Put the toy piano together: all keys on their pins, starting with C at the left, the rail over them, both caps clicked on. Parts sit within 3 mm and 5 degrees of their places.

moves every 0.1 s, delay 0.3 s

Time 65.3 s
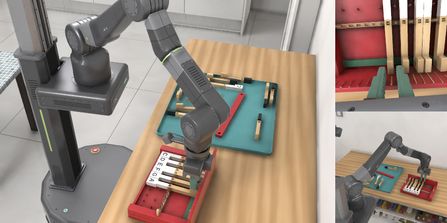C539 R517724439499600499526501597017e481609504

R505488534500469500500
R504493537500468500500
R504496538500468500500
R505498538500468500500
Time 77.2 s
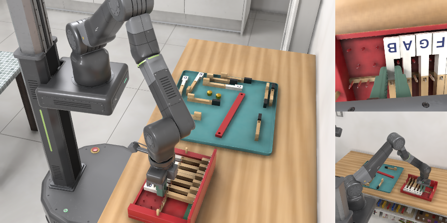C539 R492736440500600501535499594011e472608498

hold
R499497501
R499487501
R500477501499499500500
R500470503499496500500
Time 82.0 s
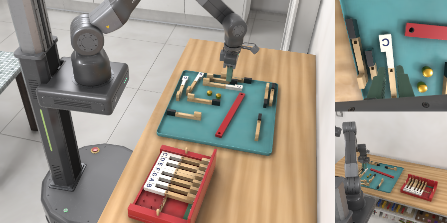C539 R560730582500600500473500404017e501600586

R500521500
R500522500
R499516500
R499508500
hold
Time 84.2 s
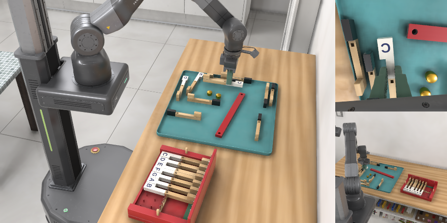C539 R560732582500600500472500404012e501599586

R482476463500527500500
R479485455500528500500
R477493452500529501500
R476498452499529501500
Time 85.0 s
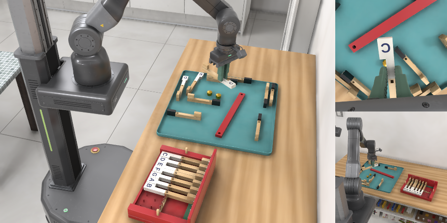C539 R546715553500600500414500448012e487585568

R477499452499529500500
R476500453500529500500
R477500453500529500500
R477499452499529500500
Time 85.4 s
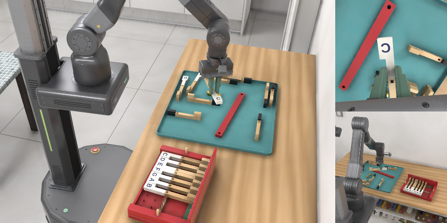C539 R536714532500600500400500491012e484584557

R477499452499528500500
R476499452499528500500
R477499453500529500500
R477499453500529500500
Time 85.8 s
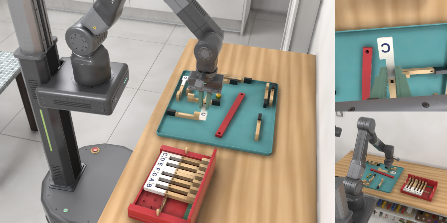C539 R525715508500600500409500540012e480584545

R476500453499529501500
R476500453499529501500
R477500453500529500500
R477501453500529500500
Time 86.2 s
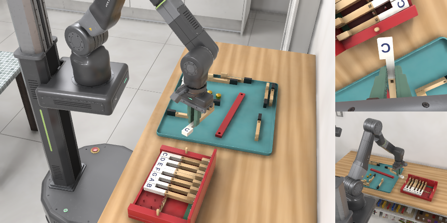C539 R514715486500600500435500576012e476586533

R477502453499528500500
R477503454499528500500
R477504454499529500500
R477503455500528500500
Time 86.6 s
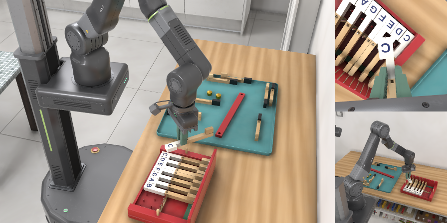C539 R506715467500600501470499595012e472590520

R478502457500526500500
R482501464499522500500
R487500474499517500500
R492499485499510500500
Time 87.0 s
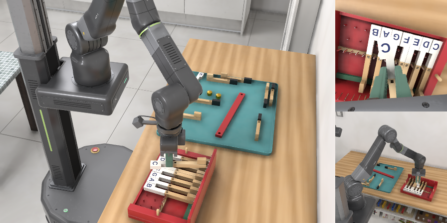C539 R496717447500600501513499599012e468596508

hold
R499499500
R500499501500500500500
hold
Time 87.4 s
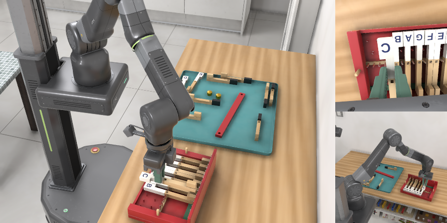C539 R491718436500600500534500594012e466599503

hold
hold
hold
hold
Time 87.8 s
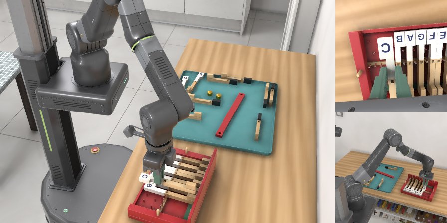C539 R491718436500600500534500594012e467599503

R500498503
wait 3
R499507501
R499515501500499500500
R499517500
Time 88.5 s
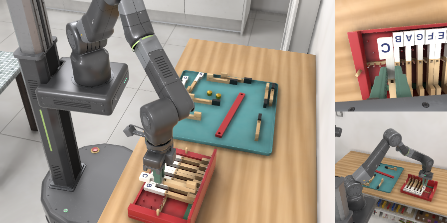C539 R491718437500600500534500594012e467599503

R499515501
R500512501
R500509501
R499508501
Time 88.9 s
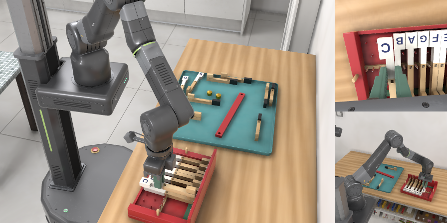C539 R491725437500600500533500594012e468603501

R499508502
R500509502
R500509501
R499509501500501500500
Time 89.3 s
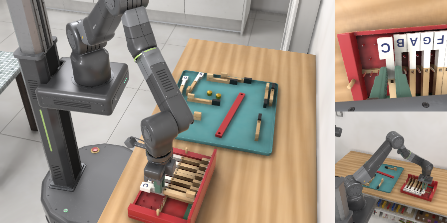C539 R491729437500600500533500594012e469605499

R499509501
hold
R500500501
hold
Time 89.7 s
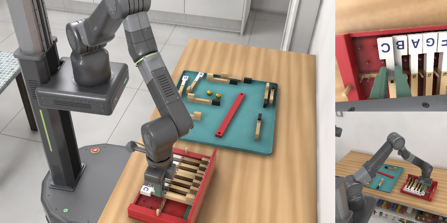C539 R491734437500600500534500594012e471608497

hold
R499499501500501500510
R499499501500501500505
hold
hold
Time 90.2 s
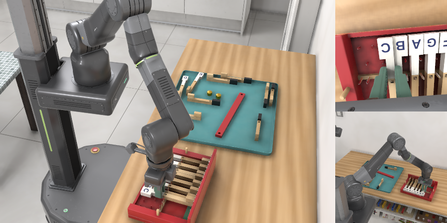C539 R491734437500600500535500594012e471608497

hold
hold
R500497501
R500488501
R499476503500499500500
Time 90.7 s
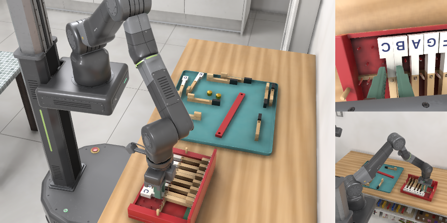C539 R491734437500600500535500594017e471608497

R500467510500494500500
R502465519500488500500
R504472534500483500500
R505482548500481500500
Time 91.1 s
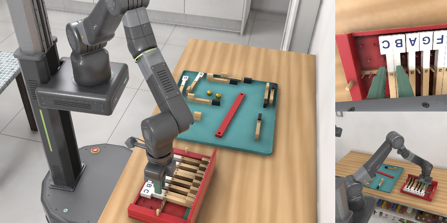C539 R491723440500600500529500596017e469602502

R506491555500481500500
R506497555500481500500
R506499555500480500500
R506499556501480500500
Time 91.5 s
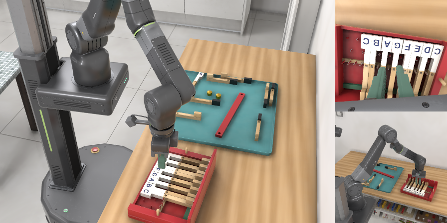C539 R494716457500600500504500600017e468590515

R506499556501480500500
R506499555500480500500
R506499555500481500500
R506500555501481500500
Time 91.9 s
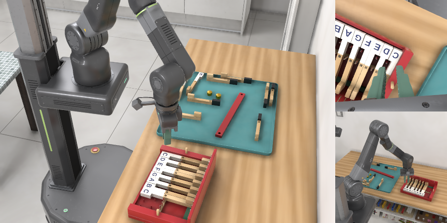C539 R497716482500600500473500596017e469583529

R506503555501480500500
R506506555500480499500
R506510554500480499500
R506512553501481500500
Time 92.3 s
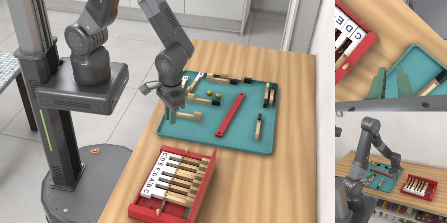C539 R500717506499600500446500584017e470579542

R507514553501481500500
R507516553501480500500
R506516553501480500500
R506515552500481500500
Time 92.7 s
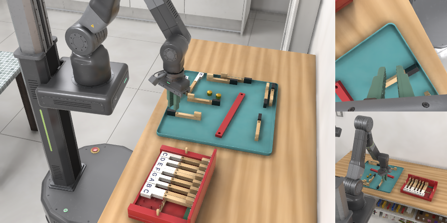C539 R503722529500600499423500564017e475579555

R506512551500482499500
R506509548501483499500
R505505537501486500500
R504502526501490500500
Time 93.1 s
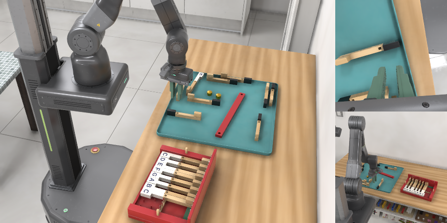C539 R506729552500600499408500538017e482582569

R502501513
hold
hold
R499499500500500500500
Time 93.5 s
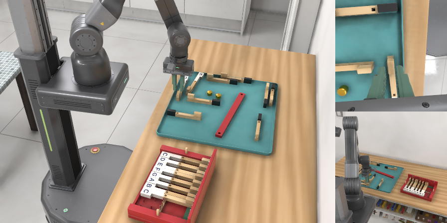C539 R507730565500600500403500524017e484583578

hold
hold
hold
hold
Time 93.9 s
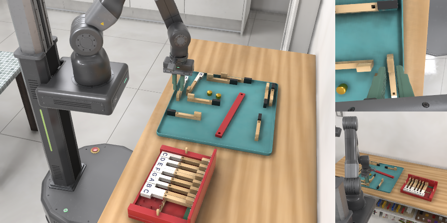C539 R507730565500600500403500524017e484583578

R500500499
R500500498
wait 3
R499507499500500500503
R499514499
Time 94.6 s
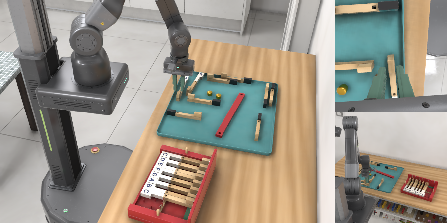C539 R507730564500600500403500524017e484583578

R500515500
R499511500
R499505500
hold
hold
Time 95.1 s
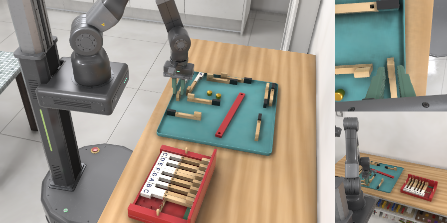C539 R507736564500600500403500524020e490588578

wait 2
R499500499500500500480
hold
R499499500
hold
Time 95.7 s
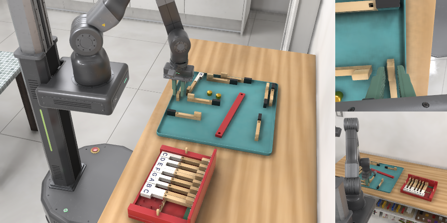C539 R507737564500600500403500524020e490588578

hold
hold
R499494500
R499483500
R499471499500499500500
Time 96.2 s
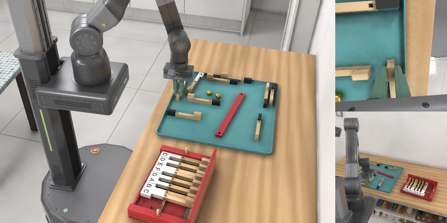C539 R507737564500600500403500524011e490588578

R499461497500496500500
R500458488500492500500
R500461473500488500500
R501471460500486500500
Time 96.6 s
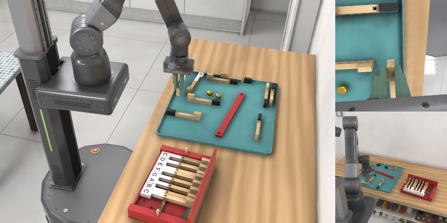C539 R507725564500600500402500521011e478579576

R501483452500485500500
R501492449500485500500
R501498447499485500500
R501500446499485500500
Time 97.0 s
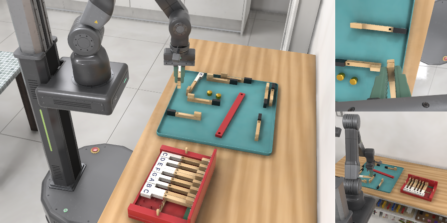C539 R508712548500600500400500500011e466573567

R501501446499485500500
R501501447499485500500
R501501447499485500500
R501501447500486500500
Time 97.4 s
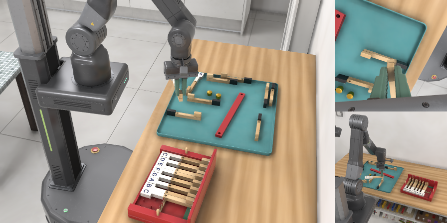C539 R508711524500600500403501478011e468575555

R501500447500486500500
R501500447499485500500
R501500448499485500500
R501500448499485500500
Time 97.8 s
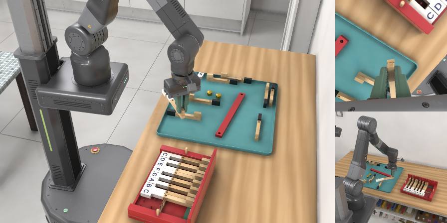C539 R509711501500600501410501457011e470579542

R501500448499485500500
R501500448499485500500
R501500448500485500500
R500501448500485500500
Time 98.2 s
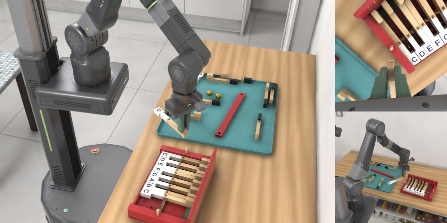C539 R509711477500600500422501437011e472585529

R500503449499486500500
R501504449499486500500
R501503449499485500500
R501503450499485500500
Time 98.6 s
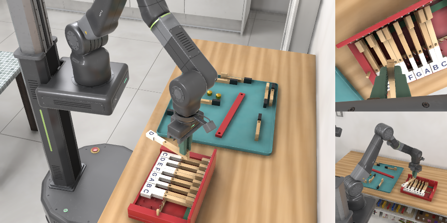C539 R510712453500600501439501421011e474594515

R501502453499487500500
R500501461500489500500
R500500472500491499500
R500499483499495499500
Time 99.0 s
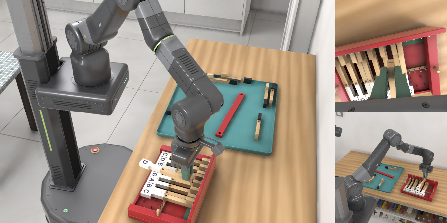C539 R511714431500600500458500409011e476607502

R500499494
R499499500
hold
hold
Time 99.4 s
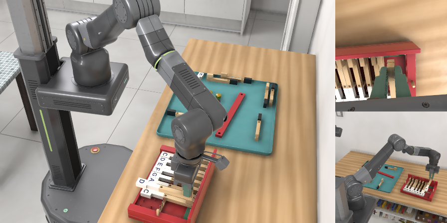C539 R511715422500600500466500406011e476613497

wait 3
R499498502
hold
R500498502
hold
hold
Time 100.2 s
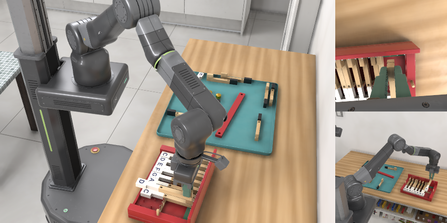C539 R511714422500600500465500406011e476612497

R499510501500499500500
R500520501
R500522501
R500518501
R499514501500500500500
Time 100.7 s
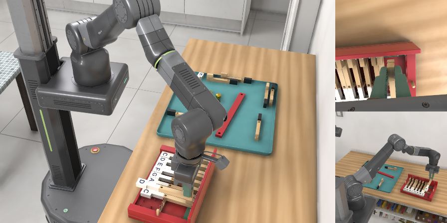C539 R511718422500600500466500406011e477615496

R499511502
R499509501
R500508501
R499507501
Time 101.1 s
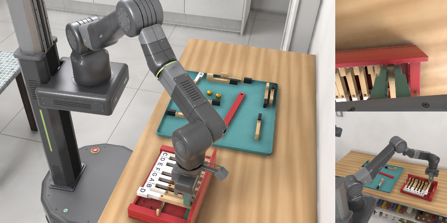C539 R511726422500600500466500406011e478618494

R499507501500501500500
R499506500
R499505500
R499502501
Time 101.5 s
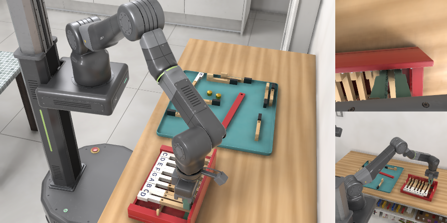C539 R511730422500600500466500406011e479620493

hold
hold
hold
R500499501500500500510
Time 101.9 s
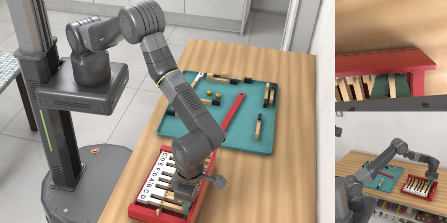C539 R511732422500600501465501406011e479621493

R500499501500500500506
R499499501
hold
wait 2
R500497501
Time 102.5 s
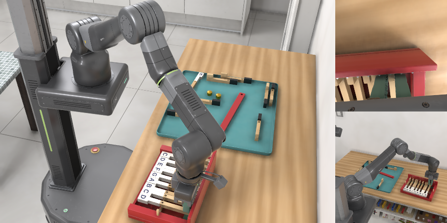C539 R511732422500600501466501406017e479622493

R500488501
R499477503500502500500
R499469514500507500500
R500468528500512500500
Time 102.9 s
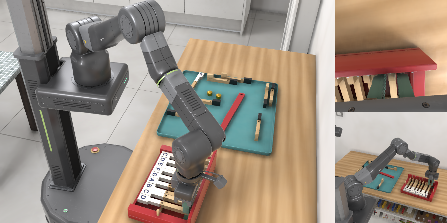C539 R511730422500600501465501406017e479620493

R502476542500515500500
R502486550500516500500
R502494553500515500500
R501497554500515500500
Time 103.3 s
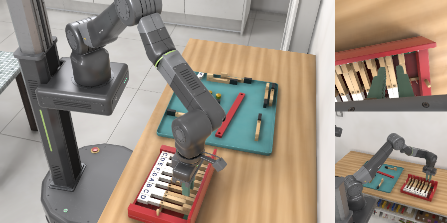C539 R511718433500600500451500413017e477607502

R501499555500516500500
R502499554501516500500
R502499554501516500500
R502499554500516500500
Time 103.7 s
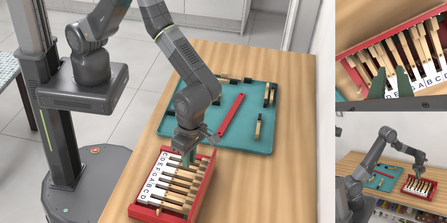C539 R512716457500600500431500427017e477595516

R502499554500515500500
R501499554501515500500
R501499554501516500500
R502499554500516500500
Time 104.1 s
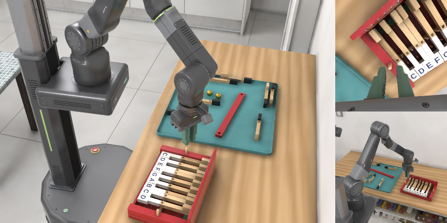C539 R514716480500600500416500446017e477588529

R502499554500516500500
R501500554501516500500
R501504554501516500500
R501507553500516500500
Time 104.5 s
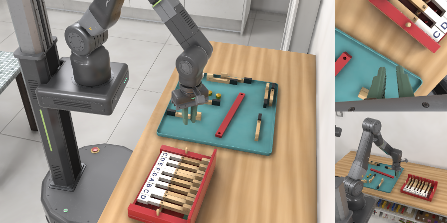C539 R515716504500600500405500468017e476582542

R502510552500516500500
R502513552501516499500
R501515551501515499500
R501515551500515500500
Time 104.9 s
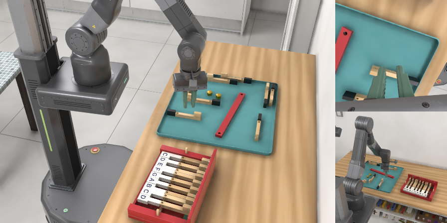C539 R516719527500600499400500492017e478581555

R502515551500516500500
R502514551501516500500
R501511549501515500500
R501507545501514500500
